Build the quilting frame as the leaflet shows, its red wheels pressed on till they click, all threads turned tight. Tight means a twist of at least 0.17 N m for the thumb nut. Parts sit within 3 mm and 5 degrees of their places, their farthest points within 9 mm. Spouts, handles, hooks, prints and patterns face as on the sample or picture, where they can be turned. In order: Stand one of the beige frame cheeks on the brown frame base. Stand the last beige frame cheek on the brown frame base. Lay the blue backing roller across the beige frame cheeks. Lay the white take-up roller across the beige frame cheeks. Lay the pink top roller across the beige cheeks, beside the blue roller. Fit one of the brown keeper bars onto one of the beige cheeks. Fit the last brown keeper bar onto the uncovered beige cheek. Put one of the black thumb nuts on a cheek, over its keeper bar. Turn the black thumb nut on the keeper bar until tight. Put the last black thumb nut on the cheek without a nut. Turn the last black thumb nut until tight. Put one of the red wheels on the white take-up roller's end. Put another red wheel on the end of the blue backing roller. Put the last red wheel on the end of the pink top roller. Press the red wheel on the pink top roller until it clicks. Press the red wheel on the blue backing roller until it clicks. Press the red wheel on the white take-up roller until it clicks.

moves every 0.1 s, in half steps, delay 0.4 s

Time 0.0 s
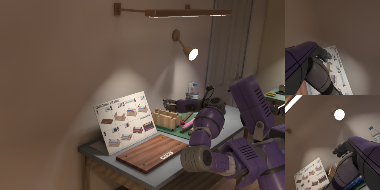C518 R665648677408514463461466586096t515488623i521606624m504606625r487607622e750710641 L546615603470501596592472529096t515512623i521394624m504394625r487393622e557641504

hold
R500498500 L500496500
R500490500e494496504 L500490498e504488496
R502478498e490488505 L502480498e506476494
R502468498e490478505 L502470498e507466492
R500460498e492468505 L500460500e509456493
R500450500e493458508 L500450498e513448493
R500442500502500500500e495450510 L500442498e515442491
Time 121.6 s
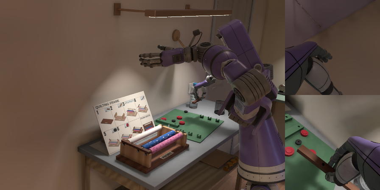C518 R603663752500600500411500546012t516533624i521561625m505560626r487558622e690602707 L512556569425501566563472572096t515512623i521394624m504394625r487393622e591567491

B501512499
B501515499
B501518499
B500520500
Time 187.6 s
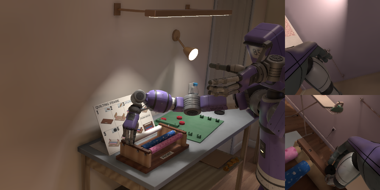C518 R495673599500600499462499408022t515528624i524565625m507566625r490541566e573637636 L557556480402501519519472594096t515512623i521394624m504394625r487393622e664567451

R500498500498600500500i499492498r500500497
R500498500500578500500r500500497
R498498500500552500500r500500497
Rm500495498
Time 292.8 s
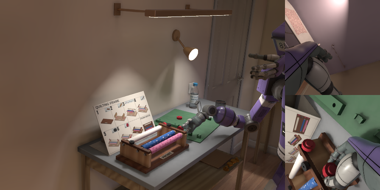C518 R564682663434499425462587532030t514524624i524569625m505569625r490543556e677682698 L606556536402500519518472594096t515512623i521394624m504394625r487393622e714567508

R492498495
R492496493502498498500
R494498494
R496500494
R496500496
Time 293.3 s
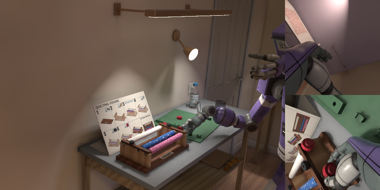C518 R563682662435500424462587533030t514524624i524569625m505569625r490543556e676682698 L606556536402501519518472594096t515512623i521394624m504394625r487393622e714567508

R494500494
R492500493
R493502491
R493500491
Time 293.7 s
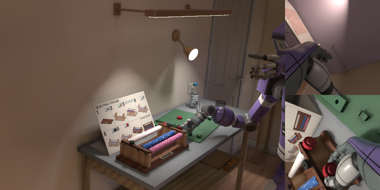C518 R562681661435501424462587533030t514524624i524569625m505569625r490543556e674682697 L606556536402501519518472594096t515512623i521394624m504394625r487393622e714567508

R493500489
R493500489
hold
hold
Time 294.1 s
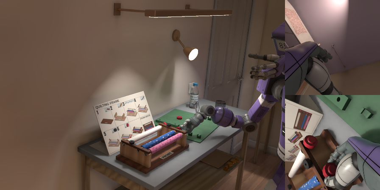C518 R561681659435501424462587533030t514524624i524569625m505569625r490543556e673682696 L606556536402501519518472594096t515512623i521394624m504394625r487393622e714567508

hold
Rt500508498i500496499m500496499
Rt499500500i500499500m500499500
Rt500499500i500501500m500501500
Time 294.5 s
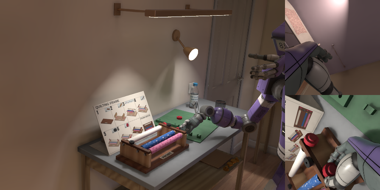C518 R560681658435501424462587533030t514524624i524569625m505569625r490543556e672682695 L606556536402501519518472594096t515512623i521394624m504394625r487393622e714567508

Rt500499500i500502500m500502500
Rt501499500i500503500m500502500
Rt501498500i500503500m500503500
Rt501496500i500505500m500505500r500498504
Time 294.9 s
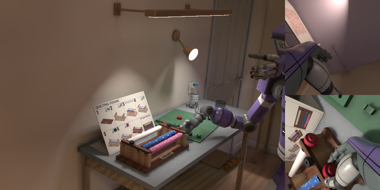C518 R560681658435501424462587533034t514522624i524570626m505571625r490543556e672682695 L606556536402501519518472594096t515512623i521394624m504394625r487393622e714567508

Rm500503500r500497506
Rm501502500r500497507
Rr500499506
hold
Rr500500502
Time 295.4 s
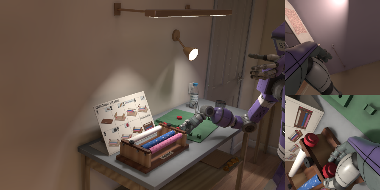C518 R560681658435501424462587533042t515518624i524575626m506575625r490541559e672682695 L606556536402501519518472594096t515512623i521394624m504394625r487393622e714567508

Rr500500501
hold
hold
R514500521502500498500t500499500i500501500m500501500
R531498544506498496500
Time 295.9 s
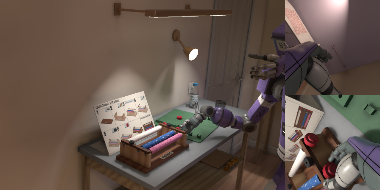C518 R560681658435501424462587533043t515518624i524576626m506576625r490540566e672682695 L606556536402501519518472594096t515512623i521394624m504394625r487393622e714567508

R536490579523496486500
R530484603538494475500
R521478618546492469500
R515480621549492468500
R511480623551492468500
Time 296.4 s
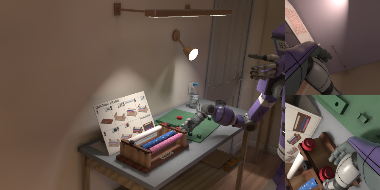C518 R565681666437509423466586538045t515517624i524577626m506577625r490540566e675680702 L606556536402501519518472594096t515512623i521394624m504394625r487393622e714567508

R509482619551492468500
R507484621551492468500
R505488619549492468500
R505492617551492468500
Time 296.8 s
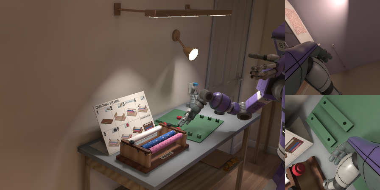C518 R569679691447547430480574564045t515517624i524577626m506577625r490540566e669665719 L606556536402500519518472594096t515512623i521394624m504394625r487393622e714567508

R503496617551492468500
R503504617551494468500
R501512616551494468500
R500526608548492470500
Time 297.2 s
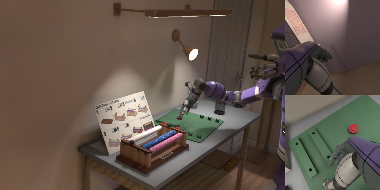C518 R571677716465579449490551586045t515517624i524577626m506577625r490540566e662651728 L606556536402501519518472594096t515512623i521394624m504394625r487393622e714567508

R501540598548492470500
R499546564538494477500
R498544532527496486500
R497530510515498493500
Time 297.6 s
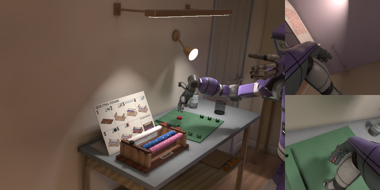C518 R572680741487597479494520598045t515517624i524577626m506577625r490540566e655643728 L606556536402501519518472594096t515512623i521394624m504394625r487393622e714567508

R498514500506498498500
hold
hold
R500522498
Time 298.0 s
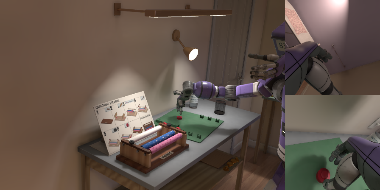C518 R573688752500600499492501600045t515517624i524577626m506577625r490540566e651644725 L606556536402501519518472594096t515512623i521394624m504394625r487393622e714567508

R502542498
R502548498
R500538500
R500522498
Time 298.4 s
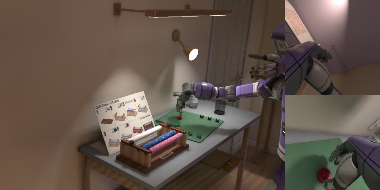C518 R573690751500600500492500600045t515517624i524577626m506577625r490540566e651644725 L607556536402500519518472594096t515512623i521394624m504394625r487393622e714567508

R500508498
hold
Rt500503500i500497500m500497500
Rt500505500i500495500m500495500
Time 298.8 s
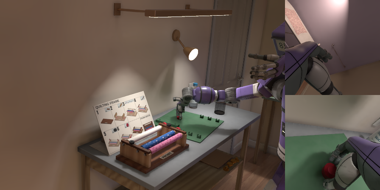C518 R573697751500600500492500600045t515517624i524577626m506577625r490540566e651647724 L606556536402501519518472594096t515512623i521394624m504394625r487393622e714567508

R500502500t500505500i500495500m500495500
R500502500500500500500t500504500i499494500m500495500
Rt500504500i499494500m500495500e500494504
Ri500494500m500495500
Rt500499500i500494500m500501500
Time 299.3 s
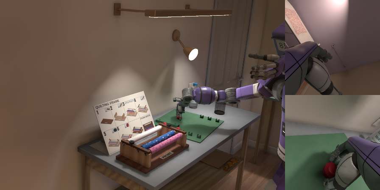C518 R573697751500600500492500600037t515521624i524575626m506572625r490540566e651647724 L606556536402501519518472594096t515512623i521394624m504394625r487393622e714567508

Rt500501500i500498500m500499500
Rt500508499i499497499m500496499
Rt501516497i499494498m500492498r500500497
R500500500t502519495i499491497m499491497
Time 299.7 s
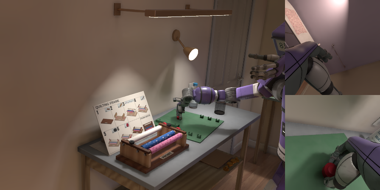C518 R573697751500600500492500600033t515522625i524569626m507570626r490540566e651646724 L606556536402501519518472594096t515512623i521394624m504394625r487393622e714567508

R500488500i499492498r500500497
R500472500t502518496i499491498r500500497
R498454500m500491497
R500446500r500500497
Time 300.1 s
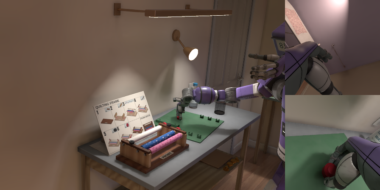C518 R573697751500600500492500600030t515523624i524568625m506568625r490540563e651646724 L606556536402501519518472594096t515512623i521394624m504394625r487393622e714567508

R500462500
Rr500501497
hold
hold
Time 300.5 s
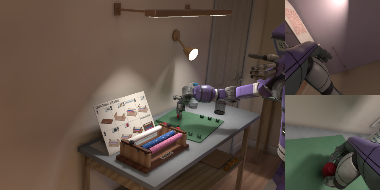C518 R573691751500600500492500600029t515524624i524568625m506568625r490540561e651644726 L606556536402500519518472594096t515512623i521394624m504394625r487393622e714567508

R503474486487502507500r500501499
R504450468475504516500
R507444438464506523500
R509458408458508527500m500492497r500501499
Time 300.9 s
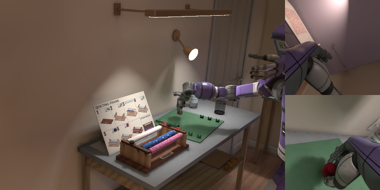C518 R573688751500600500492500600029t515524624i524568625m506568625r490541557e651643726 L606556536402501519518472594096t515512623i521394624m504394625r487393622e714567508

R508474390454508529500e537516513
R508486386454508529500
R509496382452506530500
R509504380452506530500
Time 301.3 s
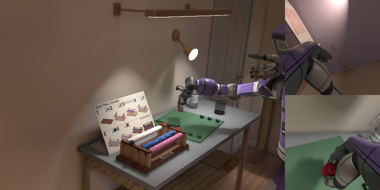C518 R573679741487597482494518598029t515524624i524568625m506568625r490542557e656643729 L607556536402500519518472594096t515512623i521394624m504394625r487393622e714567508

R507510380452506530500
R505514380454508529500
R505516380452508528500
R503518378452508530500
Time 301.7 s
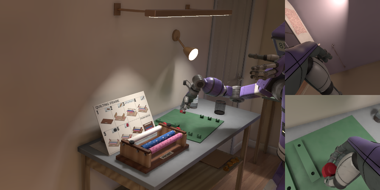C518 R574676717466582453491547588029t515524624i524568625m506568625r490543556e665650730 L606556536402501519518472594096t515512623i521394624m504394625r487393622e714567508

R503520380454506531500e547576439
R501522380454506531500
R499522380454506531500
R495522385456506529500
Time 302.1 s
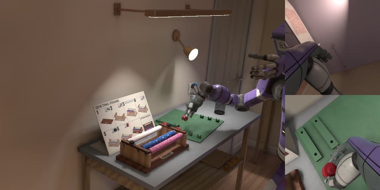C518 R575677691449554433484570569029t515524624i524568625m506568625r490543556e672665721 L606556536402501519518472594096t515512623i521394624m504394625r487393622e714567508

R491520405464506523500
R491512437475504516500
R494506469487502507500
hold
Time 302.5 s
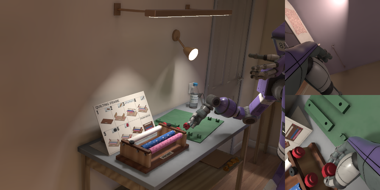C518 R574680667438518424469584545029t515524624i524568625m506568625r490543556e681680704 L606556536402501519518472594096t515512623i521394624m504394625r487393622e714567508

hold
R500500502500500500500
R498500500
R496500498502500500500
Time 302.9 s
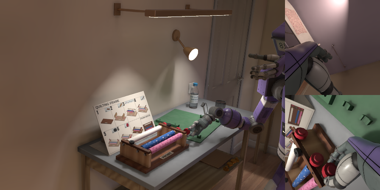C518 R572682655435500424462587532029t515524624i524568625m506568625r490543556e684684696 L606556536402501519518472594096t515512623i521394624m504394625r487393622e714567508

R494500494502498498500
R493500491502498498500
R491500489
R493500489
R493500489
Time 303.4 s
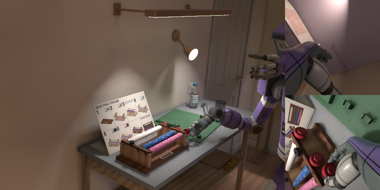C518 R572682655435500424462586533029t515524624i524568625m506568625r490543556e683684696 L606556536402501519518472594096t515512623i521394624m504394625r487393622e714567508

R493500491
R493500491
R493500491
R493500491
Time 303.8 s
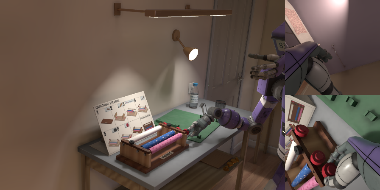C518 R570682653436501424462587533029t515524624i524568625m506568625r490543556e681684694 L606556536402501519518472594096t515512623i521394624m504394625r487393622e714567508

hold
hold
hold
Rt501512498i499493499m500495499
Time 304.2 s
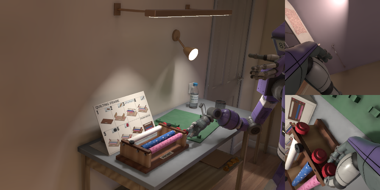C518 R569682651436501424462587533029t515523624i524568625m506568625r490543556e679684693 L606556536402501519518472594096t515512623i521394624m504394625r487393622e714567508

Rt500503500i500498500m500499500
Rt500499500i500501500m500501500
Rt500499500i500502500m500501500
Rt500498500i500502500m500502500
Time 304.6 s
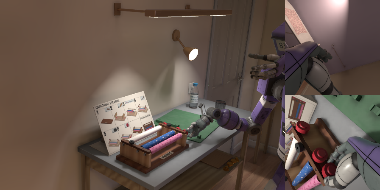C518 R569682651436501424462587533030t515523624i524568626m506568625r490543556e679685693 L606556536402501519518472594096t515512623i521394624m504394625r487393622e714567508

Rt500498500i500502500m500502500
Rt500495500i500506500m500506500r500499502
Rt500497500r500499505
Rr500499505
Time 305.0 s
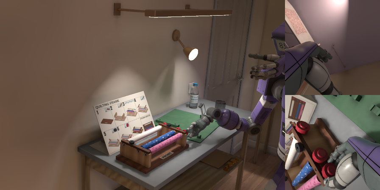C518 R569682651436501424462587533034t515521625i524570626m506570626r490543556e679685693 L606556536402501519518472594096t515512623i521394624m504394625r487393622e714567508

Rr500499506
Rr500499505
Rr500499504
hold
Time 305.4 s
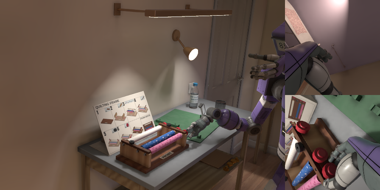C518 R568682651436501424462587533043t514518625i524576626m506576626r490542560e679685693 L606556536402501519518472594096t515512623i521394624m504394625r487393622e714567508

hold
R513500515502498500500t501497500i499503500m500503500
R526496530506496502500t501494500i499506500m500506500
R528488530515486513500t500495500e526480556
R525478518526474524500
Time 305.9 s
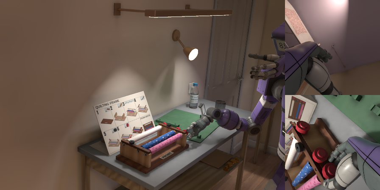C518 R569682651436501424462587533044t514517625i524576626m506576626r490540565e679685693 L606556536402501519518472594096t515512623i521394624m504394625r487393622e714567508

R519474507534468529500
R518472505536466529500
R516472503536466529500
R516470503536466529500
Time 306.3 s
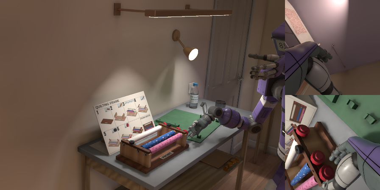C518 R573680655441503420455582537054t515512625i523582626m506581626r490540566e683681702 L607556536402500519518472594096t515512623i521394624m504394625r487393622e714567508

R516470501536468529500
R516468501536466529500
R516468501536466529500
R516468501534466529500
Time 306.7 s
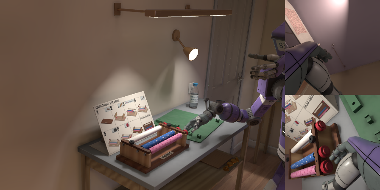C518 R577675656459515410431560541055t515512625i523582626m506582626r490540566e683673715 L606556536402500519518472594096t515512623i521394624m504394625r487393622e714567508

R516468499534466529500
R512466497534468529500
R509466493536468529500
R503468488536466529500
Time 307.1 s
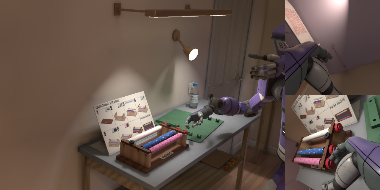C518 R581669656476532408412533535055t515512625i523582626m506582626r490540566e680663725 L606556536402500519518472594096t515512623i521394624m504394625r487393622e714567508

R491480485536466529500
R477494484536466529500
R471506484536466529500
R469510486534466529500
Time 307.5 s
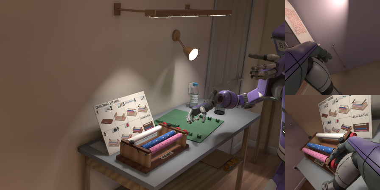C518 R584663655488551415402508518055t515512625i523582626m506582626r490540566e675653732 L606556536402500519518472594096t515512623i521394624m504394625r487393622e714567508

R471512488534468529500
R473514488536468531500
R475516488536468531500
R475516488536468529500
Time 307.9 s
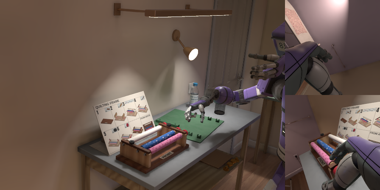C518 R580663652495569428401486493055t515512625i523582626m506582626r490540566e666650730 L606556536402501519518472594096t515512623i521394624m504394625r487393622e714567508

R475516488536468529500
R475518488536466529500
R477518488536466529500
R477518488534468529500
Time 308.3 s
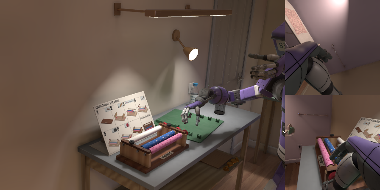C518 R575667651494584446411471465055t515512625i523582626m506582626r490540566e658651726 L606556536402501519518472594096t515512623i521394624m504394625r487393622e714567508

R483516491528476524500
R488512495519484515500
R494504498510492507500
R498500500
